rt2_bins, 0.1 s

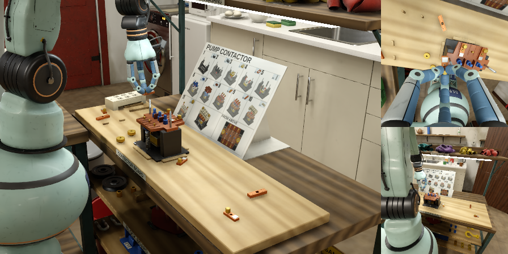R 314 108 193, 8 -6 -100, -30 -95 3, 5, tips 0 -10 146, 10 5 146, -9 6 146. Base. Camera -238 -1069 589, 48 79 -37, 86 -52 0

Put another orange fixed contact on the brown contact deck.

0 119 117 125 129 128 118 231 128 128 128 128 128 128 128 128 128 128 128 128
